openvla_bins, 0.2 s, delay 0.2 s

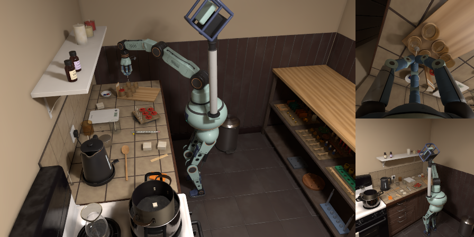R -432 -383 2250, 1 82 58, 17 57 -81, 0, tips 0 -8 147, 7 5 146, -8 4 146. Base. Camera 2034, -2 -82 -57

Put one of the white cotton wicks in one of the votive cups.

127 132 133 128 128 128 0 128 128 128 128 128 128 128 128 128 128 128 128
